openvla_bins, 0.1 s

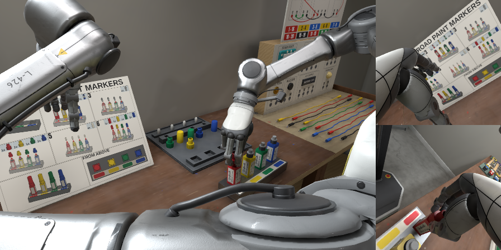R 133 92 765, -3 90 44, -48 37 -80, 18, tips 16 33 134, 25 64 134, 6 69 135, -11 46 60. L -258 -23 610, -3 90 44, 61 36 -70, 104, tips 9 10 133, 25 -112 135, 7 -113 135, -11 -113 131. Base. Camera 530, 3 -90 -44

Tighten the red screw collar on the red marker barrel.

128 128 128 127 148 139 7 128 129 128 128 128 128 128 128 128 128 128 128 128 128 128 128 128 128 255 128 128 128 128 128 128 128 128 128 128 128 128 128 128 128
